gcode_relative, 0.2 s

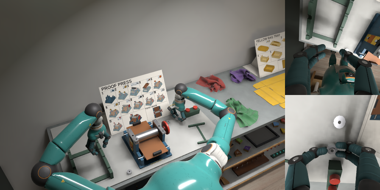R 507 -387 30, 1 0 -100, 100 2 1, 17, tips 0 -20 129, 12 15 131, -12 14 130. L 411 182 212, -1 0 -100, 14 -99 0, 36, tips 0 27 146, 12 -26 147, -12 -26 147. Base. Camera -372 443 1177, 65 -42 -63, -54 -84 0

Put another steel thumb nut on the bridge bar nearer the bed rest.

T1 G91 G1 X0.0 Y0.0 Z0.0 A0.0 B0.0 C0.0 S2.4
